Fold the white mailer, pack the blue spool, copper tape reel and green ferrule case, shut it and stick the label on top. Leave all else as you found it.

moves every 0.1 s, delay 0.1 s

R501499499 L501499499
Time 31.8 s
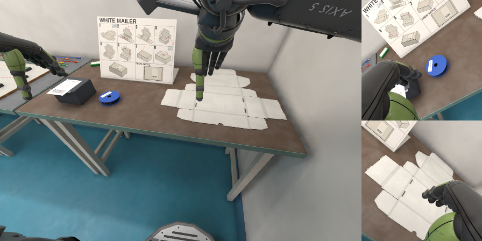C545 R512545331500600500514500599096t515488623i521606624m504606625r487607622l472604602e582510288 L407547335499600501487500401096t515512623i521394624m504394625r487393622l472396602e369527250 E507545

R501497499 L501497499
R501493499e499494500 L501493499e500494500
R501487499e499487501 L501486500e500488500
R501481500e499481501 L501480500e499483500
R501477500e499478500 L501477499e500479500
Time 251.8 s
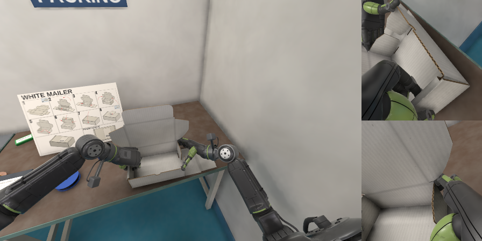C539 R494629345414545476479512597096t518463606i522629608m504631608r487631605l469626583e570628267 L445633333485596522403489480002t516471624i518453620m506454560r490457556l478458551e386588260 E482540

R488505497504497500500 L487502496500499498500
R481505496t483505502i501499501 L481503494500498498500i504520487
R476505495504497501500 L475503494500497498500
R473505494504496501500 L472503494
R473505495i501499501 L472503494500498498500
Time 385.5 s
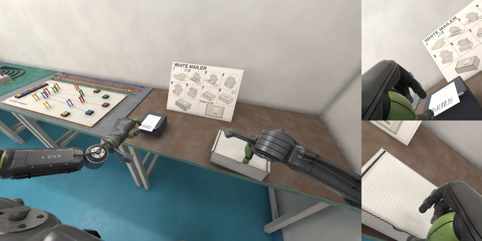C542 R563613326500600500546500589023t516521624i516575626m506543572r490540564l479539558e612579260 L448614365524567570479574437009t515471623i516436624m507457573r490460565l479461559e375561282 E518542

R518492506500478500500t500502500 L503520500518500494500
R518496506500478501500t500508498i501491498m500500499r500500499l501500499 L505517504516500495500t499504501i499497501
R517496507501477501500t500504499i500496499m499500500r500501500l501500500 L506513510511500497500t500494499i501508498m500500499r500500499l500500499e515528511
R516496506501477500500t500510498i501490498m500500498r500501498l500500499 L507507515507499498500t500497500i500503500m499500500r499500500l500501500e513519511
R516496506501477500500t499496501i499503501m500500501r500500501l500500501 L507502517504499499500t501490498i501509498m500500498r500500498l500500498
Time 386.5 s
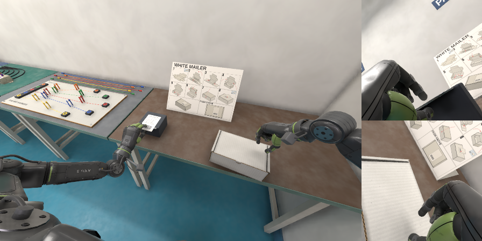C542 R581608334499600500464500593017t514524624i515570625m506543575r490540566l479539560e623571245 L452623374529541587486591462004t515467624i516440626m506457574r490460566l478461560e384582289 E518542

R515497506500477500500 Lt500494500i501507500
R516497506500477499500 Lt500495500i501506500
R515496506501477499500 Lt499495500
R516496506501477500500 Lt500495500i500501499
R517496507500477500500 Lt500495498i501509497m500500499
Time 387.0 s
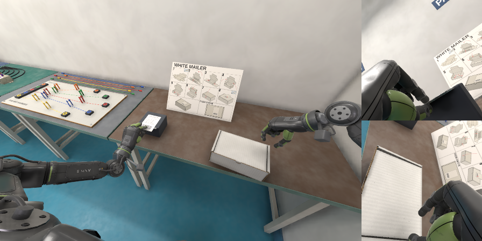C542 R589607338500600500428500570017t514524624i515570625m506543575r490540566l479539560e621570250 L452623374529541587486591462000t515461625i517445626m506457574r490460566l478461560e384582289 E518542

R517497507500477499500 Lt501487495i502517494m500500497r500500497l501500498
R517497507500477499500 Lt502479491i504523490
R514497505500482500500 Lt502477490i504522490m500500497r500500497l501500497
R506497502 Lt502479491m500500497r500500497l501500497
Li504522490m500500497r500500497
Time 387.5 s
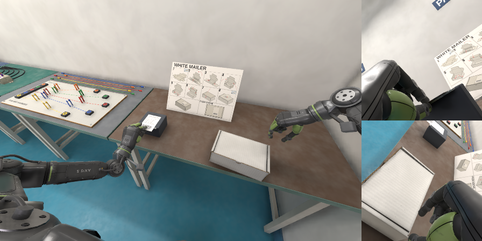C542 R597606341499600499408499539018t514524624i515570625m506543575r490540566l479539560e613568262 L452622374529540587487592462000t515459624i517448626m506457571r490460563l479461557e384582289 E518542

R501499498501500499500 Lt502481492m500500497r500500497l500500498
R501499499 Lm500500497r500500497l500500498
Lm500500497l500500498
Lm500500497r500499497l500499498
hold
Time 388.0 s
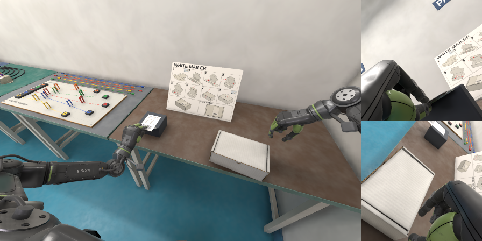C542 R597605341500600500408500539017t514524624i515570625m506543575r490540566l479539560e613568263 L452622374529540587487592462000t515459624i517448626m506456566r490460559l479461554e384582289 E518542

R498499499 Lm500499498l500499498
hold
Lm500499498r499499499l500499499
hold
hold
L499489497501500499500i504523490r500498499
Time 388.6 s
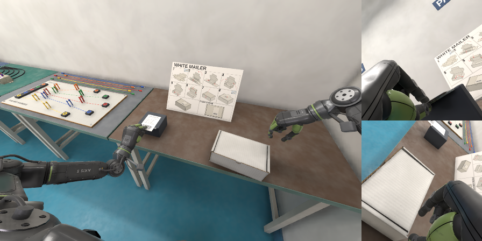C542 R597605341500600500408500539017t514524624i515570625m506543575r490540566l479539560e613568263 L452622374529540587487592462000t515459624i517448626m506455563r490458557l478459551e384582289 E518542

L499478495503500499500
R500499499 L498472493505500499500
L497469492505500498500
L498464491505500498500
L501460488506500498500
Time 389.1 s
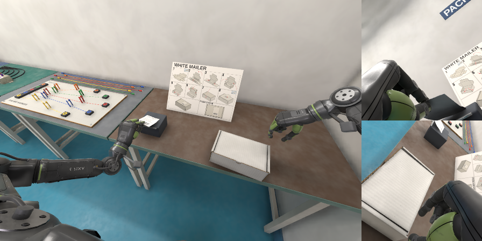C542 R597605341500600500408500539017t514524624i515570625m506543575r490540566l479539560e613568263 L451610372530533589489594468000t515459624i517450625m506455563r490457556l478459551e381577288 E518542

L515464484506501498500
R500499499 L532473482505501499500
L544485482503501499500
L550496483501502499500e520529516
L553500483501502500500e525532518
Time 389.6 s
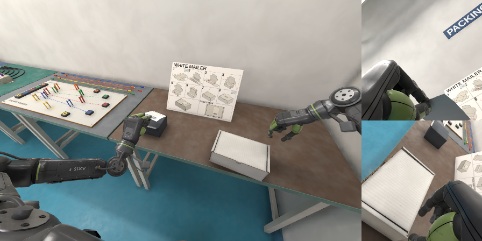C542 R597606342500600500408500539017t514524624i515570625m506543575r490540566l479539560e613568263 L466596363532526591491597476000t515459624i517450625m506455563r490457556l478459551e381577288 E518542

L553502483500502500500e529534517
L552502483500502500500e533535515
L552502483500502500500e536534514
L552501483500502500500e540532513
L552502484500502500500e542529511
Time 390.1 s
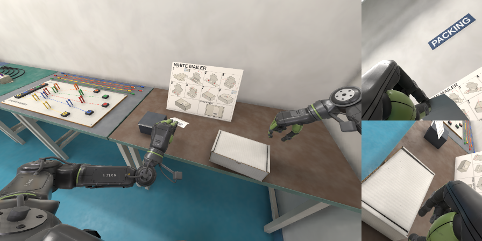C542 R597605342500600500408500539017t514524624i515570625m506543575r490540566l479539560e613568263 L495597354535526590490597476000t515459624i517450625m506455563r490457556l478459551e398595297 E518542

L551502484500502500500e545527509
Re500496501 L551502484501502500500e546524507
L551502483500502500500e548521505
L551502483500502500500e549518503
L551502484500502500500e549515500
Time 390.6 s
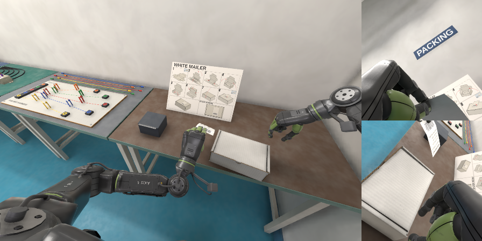C542 R597605342500600500408500539017t514524624i515570625m506543575r490540566l479539560e613567262 L523599346538526589489597476000t515459624i517450625m506455563r490457556l478459551e423610301 E518542

L551502484500502500500e550512498
L551502484500502500500e549509497
L550502484500502500500e549506495
L545501485500502500500e544502493
L539501487500502499500e538500493
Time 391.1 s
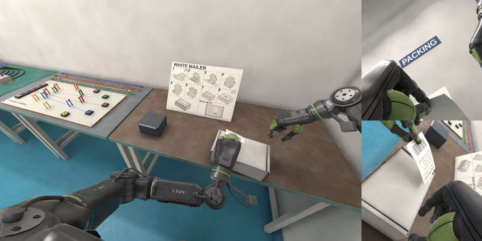C542 R597605341500600500408500539017t514524624i515570625m506543575r490540566l479539560e613567262 L551601338540526588488597477000t515459624i517450625m506455563r490457556l478459551e450616299 E518542

L529501490499502499500
L520500493
L509499496500501500500
hold
hold
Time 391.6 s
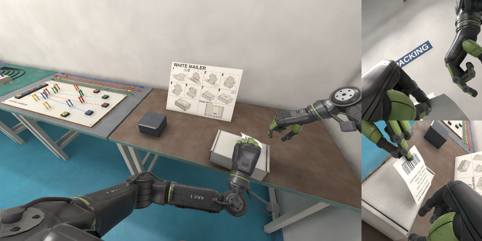C542 R596605342500600500408500539017t514524624i515570625m506543575r490540566l479539560e613567263 L564602334542526587488597477000t515459624i517450625m506455563r490457556l478459551e464616296 E518542

hold
Lt504481492i504521490l500499500
hold
L498499500
L497499500
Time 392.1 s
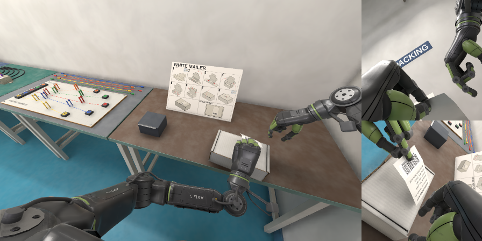C542 R596605342500600500408500539017t514524624i515570625m506543575r490540566l479539560e613567262 L564602334543526587488597477000t515458624i517449625m506455563r490457556l478458551e464616296 E518542

hold
hold
hold
L499506499500501500500
L500513499500502500500
L499516498499502501500
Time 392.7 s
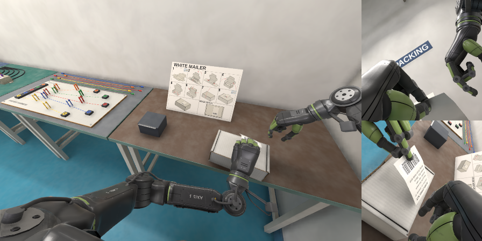C542 R596605342500600500408500539017t514524624i515570625m506543575r490540566l479539560e613567262 L563603334543526586488597477000t515458624i517449625m506455563r490457556l478458551e463616296 E518542

R496499500 L498516497497501502500
R486500503500501500500 L497515495493500503500
R475502507500502500500 L497513495490500505500
R470503509500503500500 L496512495487500506500
R469504510 L496512495485500507500e498502498
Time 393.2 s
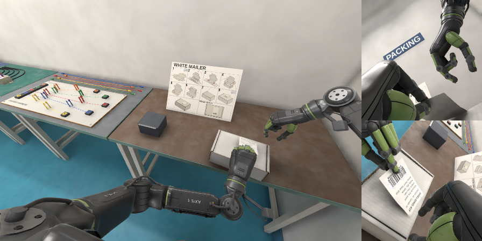C542 R591606343500600500408499540018t514524624i515570625m506543575r490540566l479539560e612568264 L563612332543536583483593468000t515458624i517449625m506455563r490457556l478458551e461618293 E518542

R469504510500502499500 L497510496485500508500
R471505509500502500500 L498508497486500508500
R476512507500502500500 L498505497491501505500
R481520505500502500500 L499501498
R489525502 L499499498500500500500
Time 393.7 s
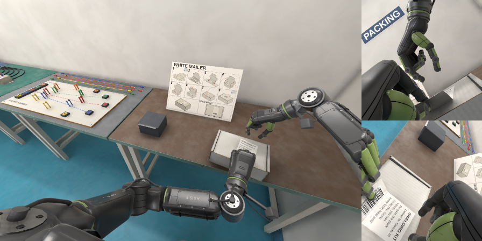C542 R577610349500600500410500544018t514524624i515570625m506543575r490540566l479539560e607571268 L562619330537560571472580447000t515458624i517449625m506455563r490457556l478458551e461619292 E518542

R496524500 L500499499
R500515499
R500504499
hold
hold
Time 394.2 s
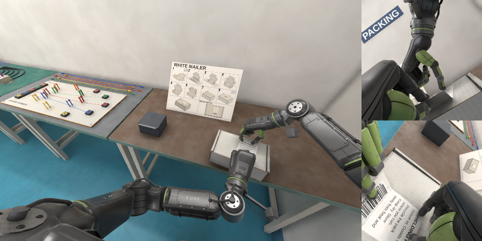C542 R574620350500600500410500544018t514524624i515570625m506543575r490540566l479539560e605575269 L562619330537560571472580447000t515458624i517449625m506455563r490457556l478458551e461619292 E518542

hold
hold
R499498499
hold
hold
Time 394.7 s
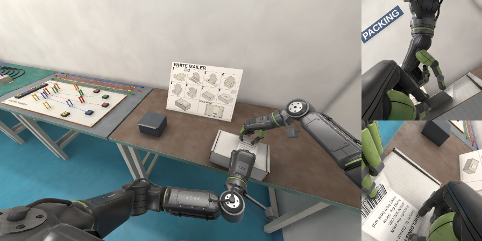C542 R574620350500600500410500544018t514524624i515570625m506543575r490540566l479539560e605575269 L562619330537560571472580447000t515458624i517449625m506455563r490457556l478458551e461619292 E518542

hold
R498500499
R498502499
R499503500
R499504500
hold
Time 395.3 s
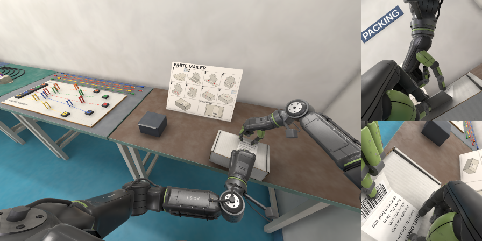C542 R574621350500600500410500544018t515524624i515570625m506543575r490540566l479539560e605576269 L562619330537560571472580447000t515458624i517449625m506455563r490457556l478458551e461619292 E518542

R499505499
hold
hold
hold
hold
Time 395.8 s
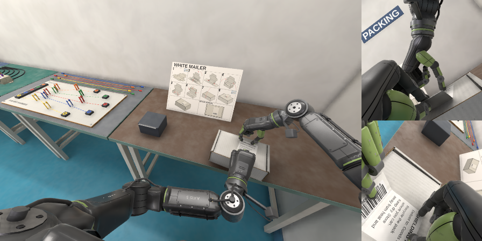C542 R574621350500600500410500545018t515523624i515570625m506543575r490540566l479539560e605576269 L562619330537560571472580447000t515458624i517449625m506455563r490457556l478458551e461619292 E518542

L499498499t502491497i502511496
Lt501500500i500501500
Ri500501501 L499497499t500502500i500498500
Lt500504500i499496500
L498497498t500510500i498487499m500501503r500501502l500501501
L497497495t500513500i498481499m500501507r500500504l501502505
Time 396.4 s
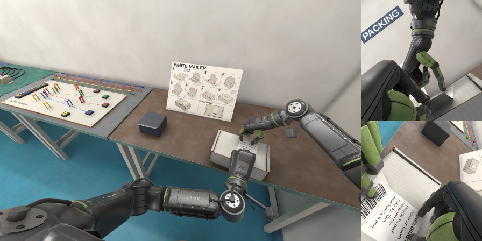C542 R574621350500600500410500544018t515523624i515569626m506543575r490540566l479539560e605576269 L562618330537560571472580447000t515463624i517449626m506455563r490457556l478458551e461619292 E518542

L494497490t501512500i499488499m500502507r500501504l500501503
Rt499501500i499502500 L492496485t500508499i499495500m500502504r500503504l501502505
L491496481t500507499i500501500m500500505r500503504l501501504
L491496481t500506499i500502500m500499504r500501504
Rt497500500i499502500 L494497486r500499503
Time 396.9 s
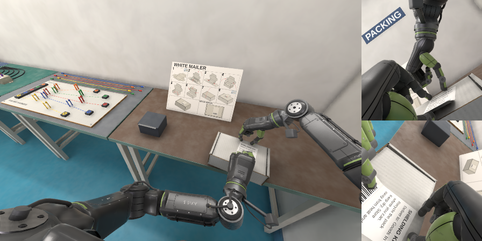C542 R574621350499600500410500544017t518525624i515570626m506543575r490540566l479539560e605576269 L559618325537560571472580447014t515474624i515434625m507458572r490460563l479461558e460621290 E518542

Rt496499500 L497498492t500504500r500500502l500500502
Lt500503501r500500502
Rt495498500
Lt500502501
Rt494498500 Lt500501501m500500501
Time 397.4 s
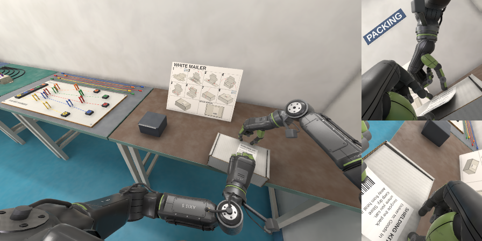C542 R574621350500600500410500544017t517525624i515570625m506543575r490540566l479539560e605576269 L558617323537560571472580447015t515476624i515435625m507457573r490460566l478461560e459622289 E518542

hold
Rt495497500 Lt501500501
L500498500
L500496501
Ri500501500 L500493502t501500500
L499492501t500496500
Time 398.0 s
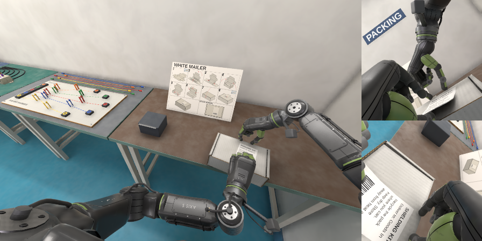C542 R574621350500600500410500545018t514524624i515570625m506543575r490540566l479539560e605576269 L559616323537560571472580447014t515475625i515435625m507457574r490460566l478461560e460621290 E518542

Rt498498501 L497494497e500498503
Rt500499500i500499500 L496496494
Rt502506499i501493499m500500498r500500499l500500499 L495498492
Rt502512497i501487497m500500497r500500497l500500497 L495499491
Rt502515497i502485497m500500497l501500497 L496499494
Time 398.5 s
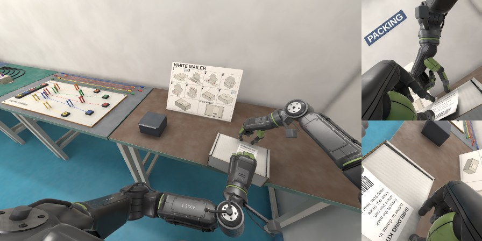C542 R574621350500600500410500544018t514523624i515570625m506543574r490540566l479539560e605576269 L558614321537560571472580447011t515471625i515435625m507457574r490460566l478461560e459621290 E518542

Ri501491498m500500497r500500497
Rt500494502i499510502m500500502r500500502l500500502
Rt500488503i498513503r500500502l500500502
Rt499486503m500500502
Rt500486503i499508502m500500501r500500501l500500501
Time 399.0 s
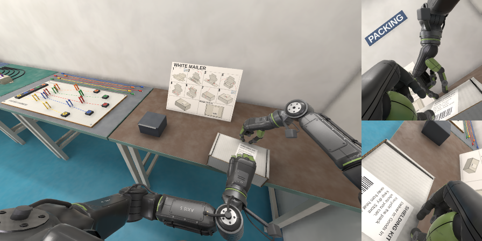C542 R574621350500600500410500544007t515531623i516564624m506543573r490540565l479539558e605576269 L557614320537560571472580447010t515471625i515435625m507457574r490460566l478461560e458622289 E518542

Rt500487502i499507501 L497501497498503501500
Rt500488502i499507501 L493503492495509504500
Rt500489501 L488504488492514506500
Rt499489501 L487503487492515506500
L488504487492515506500e474491516
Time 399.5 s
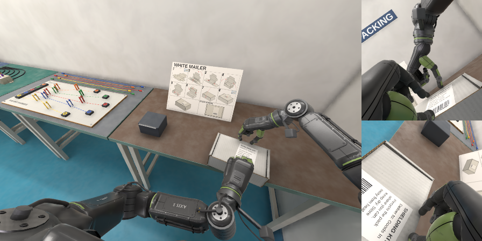C542 R574621351500600500410500544018t515524625i515572626m506543574r490540566l478539559e605576269 L554616316541567562461574446010t515471625i515435625m507457574r490460566l478461560e452621291 E518542

Ri500501500 L489505488492515506500
Ri499500500 L491513491493513505500
Rt500493500 L495526496495509503500
Ri500499499 L501531503497505502500
Rt501495500i500498499 L507524512
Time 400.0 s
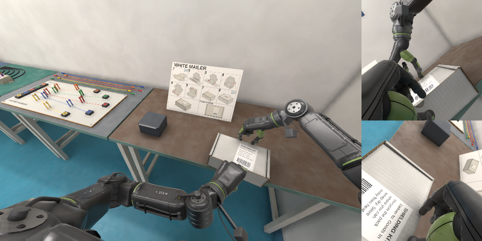C542 R574621351500600500410500544023t514520625i514573626m506543574r490540566l478539559e605576269 L550624311547578542442563448010t515471625i515435625m507457574r490460566l479461560e440618296 E518542

R502505499t501497501 L508513515e504497505
R503505502500499500500t501498501i500498500 L507504512500499500500e506497506
R503505506500498500500t500499501 L506500509500498500500e507498503
R504505509500498500500t498500500 L507499509500498500500e509499502
R505505512500497501500t496501500 L509500512500497500500i499496501e511499502
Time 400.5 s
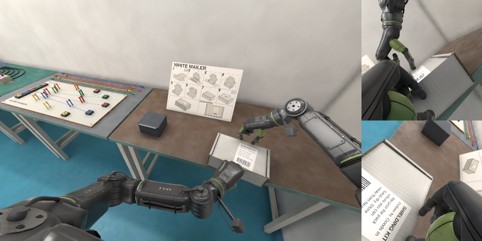C542 R575621353501600500410501543023t519519625i515570625m507543574r490540566l478539559e602575273 L553631317546579541441562448008t515471625i516440624m507457574r490460566l478461560e442617298 E518542

R506506515500497501500t495502500 L509501515500496500500i499494502
R506506516500497500500t494503500 L509500516500496500500i499492502
R505506515500497500500 L509500515500497500500i499492502
R504506513500497500500t492503499 L508501514500497500500i498491502
R503506510501497500500t492503499 L506500512500497500500i498491502
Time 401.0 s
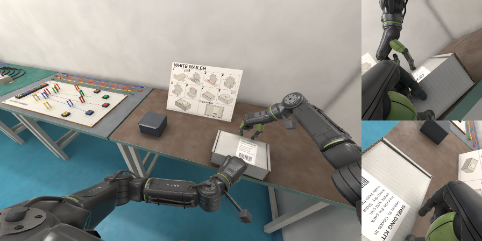C542 R578621360500600499408501539021t518521625i515570625m507543574r490540566l478539559e594571281 L558631323544579543444562445008t515471625i516439625m507457574r490460566l479461560e447617299 E518542

R502506506t493503499 L504500508i498491501
Rt494503499 Li498491501
hold
Rt495503500 Li498491501
Ri501499500
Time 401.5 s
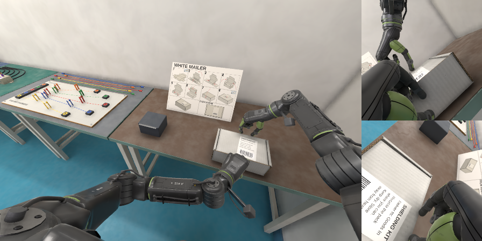C542 R579621363501600500407501537019t514523624i515570625m507543574r490540566l478539559e587568285 L560631326544578544445562444010t515471625i515436625m507456574r490460566l479461560e449617299 E518542

R499501497t503500501
R499495495t504499500
R497493490499501500500i501500501 Li498490502
R495494480499503500500t503499500
R495499477500504500500t501499500 L499498500
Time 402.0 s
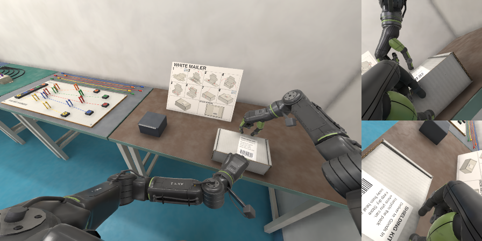C542 R578620360500600500407500537017t514524624i515570625m507543574r490540566l478539559e591569281 L560631325543579544445562444011t515471625i515433626m507456574r490460566l479461560e449617297 E518542

R495505483500502500500i499500499 Li499496500
R495507491 Li500498500
R496505495i499500500 Li500499500
R496505494 Li500501500
R495505490t502503500i500499500 Li500502499
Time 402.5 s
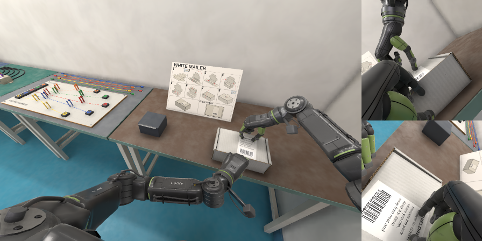C542 R576621354500600500409500541018t513523624i515569625m507543574r490540566l478539559e601575273 L560631326543579544445562444013t515471625i515430626m507456574r490460566l479461560e449617298 E518542

R494505486t502509499i501494499m500500498r500501498l501500499 Li500502499
R492505483t502509498i501492498m500500497r500500497l501500497e511504488 Li500503499
R491505481t502505499i501495499m500500497 Li500503500
R490504480t502500500i500500501m500500497r500500497
R490503479t502496501i500504501m500500497r500500497l500500498
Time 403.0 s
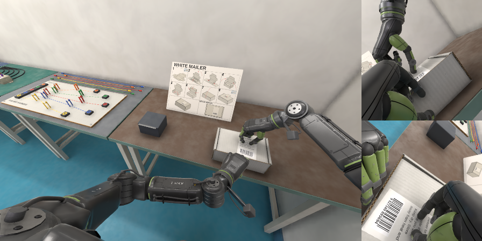C542 R573621347501600500409500541006t514532622i516562623m507543571r490540563l479539557e606576267 L560631326543579544445562443011t515471625i515433625m507457574r490460566l479461560e449617298 E518542

R490503480t501495501r500501498l500501498
R491503481i500505501m500501500l500501499 Li500501500
R491503482t500497501r500501501l500500501
R492503483m500500502r500500502
R492503484t501498501i500503501m500500502l500500502
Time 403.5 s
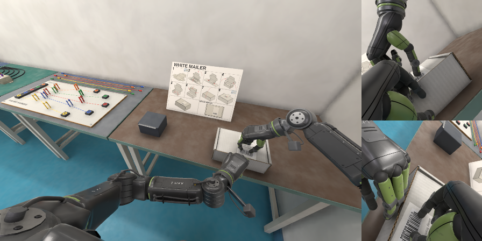C542 R568622337500600500409500541013t514527624i516566625m507544569r491541561l479540556e612579259 L560631326543579544445562443011t515471625i515435626m507457574r490460566l479461560e449617298 E518542

R493504487m500500502r499500502l500500502
R495504491m500500502
R497501494
R500495498r500500501
R506489507t501499500
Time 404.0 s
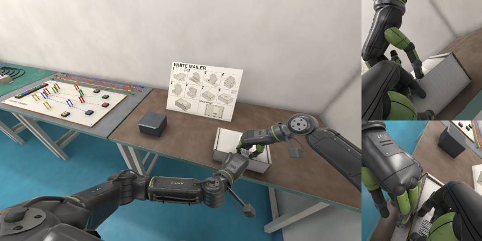C542 R566622333500600500409500541015t514526624i516568625m507543572r490541564l478540558e614579256 L560631326543579544445562443010t515471625i515435626m507457574r490460566l479461560e449617298 E518542

R516488524t500498500i499501500m499500502r500500502l500500501
R524492537
R527497542t500499500
R523501537m500500501l501500501
R513505522
